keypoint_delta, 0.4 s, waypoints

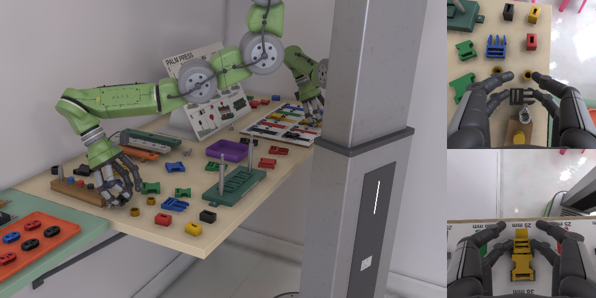R 385 624 1886, 44 86 -24, -47 0 -88, 49, tips 18 -33 147, 18 32 147, -18 22 145, -18 -22 145. L -218 610 1212, 53 82 -22, -38 0 -93, 28, tips 18 24 146, 18 -20 145, -18 -28 147, -18 28 147. Base. Camera 657, 1 37 93, 100 -4 0

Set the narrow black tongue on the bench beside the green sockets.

R501499500502501506497501495t500498500i500504500m500512501r500488501 L534483543498499492503499506t500503501i500495501m500503500r500495500 B500500500
